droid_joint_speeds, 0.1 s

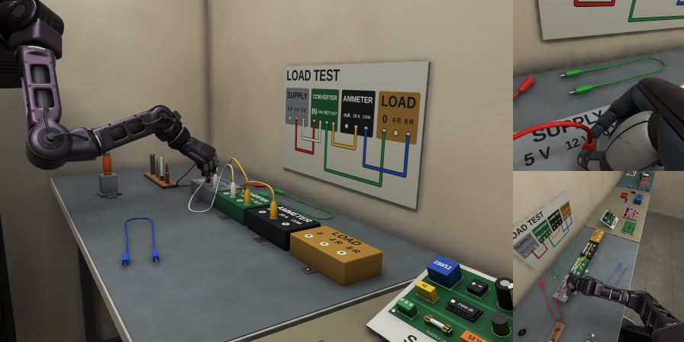R joints -26 18 43 116 15 -61 70, 296 -493 88, 53 8 -84, 9 -100 -3, 7, tips 12 26 105, 13 53 106, 5 37 64, -8 34 56, -18 33 50. Torso joints 791. Base. Camera -749 -1009 337, 92 33 -21, 34 -94 0

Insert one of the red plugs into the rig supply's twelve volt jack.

[0.10, 0.34, -0.26, 0.08, -0.24, -0.68, -0.13, 0.90, 0.000, 0.000, 0.000, 0.000, 0.000, 0.000, 0.000, 0.000, 0.000, 0.000, 0.000, 0.000, 0.000, 0.000, 0.000, 0.000, 0.000, 0.000, 0.00]
